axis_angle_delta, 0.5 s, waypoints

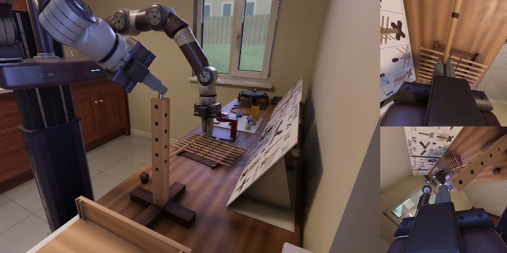R 594 -63 370, 16 79 -59, -37 -51 -78, 0. L 585 230 142, 7 -3 -100, -100 -1 -7, 9. Base. Camera 921 -452 469, -49 79 -37, 85 53 2

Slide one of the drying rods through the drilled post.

right position: -0.1 -0.9 -0.7; rotation: -0.61 0.75 0.27 0.8; gripper: 0.0
left position: -0.4 0.0 0.3; rotation: 0.77 0.26 0.59 3.4; gripper: 0.0
base: 0.0 0.0 0.0
